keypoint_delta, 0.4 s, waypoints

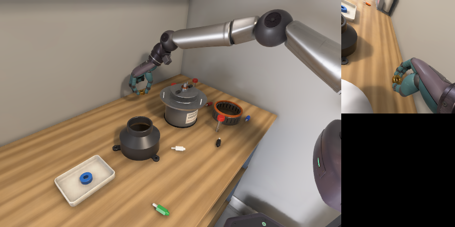R -91 401 708, 2 100 0, -98 2 -20, 21, tips 13 29 124, 23 64 124, 6 66 125, -10 43 56, -22 42 51. Base. Camera 483, 5 58 81, 100 -8 0

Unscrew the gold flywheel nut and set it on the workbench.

R479567508485501493513500510t502517495i499493498m500491497r500500500l500500500 B500500500
